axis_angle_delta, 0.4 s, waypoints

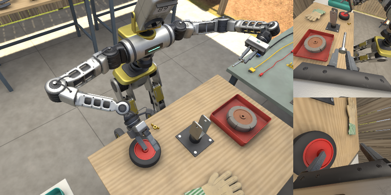R 489 -303 109, 82 10 -57, 57 7 82, 109. L 424 358 239, 2 -82 -57, -100 -3 0, 23. Base. Camera 777 -563 918, -50 40 -77, 59 81 3

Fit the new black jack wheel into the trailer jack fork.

right position: -4.3 -1.7 -0.6; rotation: -0.01 0.02 1.00 11.8; gripper: 11.0
left position: 0.0 0.0 0.0; rotation: 0.84 0.54 -0.04 0.4; gripper: 0.0
base: 0.0 0.0 0.0
